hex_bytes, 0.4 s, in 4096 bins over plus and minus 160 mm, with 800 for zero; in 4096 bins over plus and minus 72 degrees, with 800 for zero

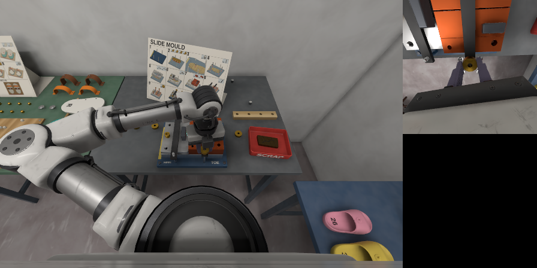R 12 500 293, 0 100 0, 98 0 19, 31. Base. Head 0 54. Camera 609, 0 81 58, 100 0 0

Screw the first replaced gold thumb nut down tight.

80180680380D801D5EFF9800800800800800
